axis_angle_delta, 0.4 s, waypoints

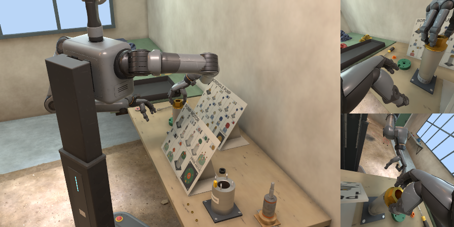R 491 -96 1009, 0 0 -100, -42 91 0, 50, tips 15 13 124, 27 80 125, 6 80 125, -13 42 57. L 396 35 923, 19 -48 -85, -93 -36 0, 79, tips 17 1 123, 28 -94 125, 6 -94 125, -13 -40 67. Base. Camera -847 -1141 1857, 68 56 -48, 63 -78 -2

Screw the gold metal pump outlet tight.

right position: 0.0 0.2 0.1; rotation: 0.00 0.00 1.00 47.4; gripper: 5.8; thumb: 0.2 -0.4 0.0; index: 0.0 0.4 0.0; middle: 0.0 0.3 0.0; ring: 0.0 -0.2 0.8
left position: 0.0 0.1 0.0; rotation: -0.84 0.51 -0.20 0.1; gripper: 7.8; thumb: 0.0 0.1 0.0; index: 0.0 0.0 0.0; middle: 0.0 0.0 0.0; ring: 0.0 0.0 0.0
base: 0.0 0.0 0.0
